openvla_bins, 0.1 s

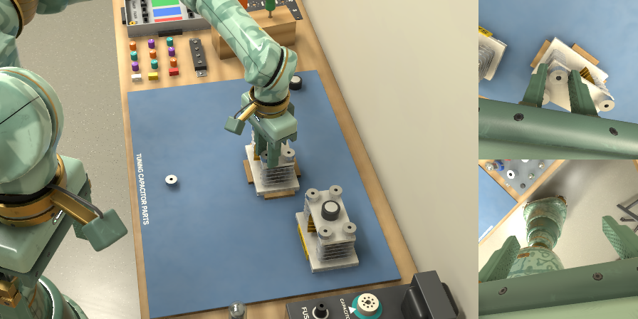R -178 115 654, 0 68 73, -30 70 -65, 110. L 51 -9 1240, 0 68 73, -53 -62 58, 29. Base. Camera 1864, 0 -68 -73

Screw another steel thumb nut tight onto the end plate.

128 128 128 128 128 128 255 128 128 128 128 97 95 67 128 128 128
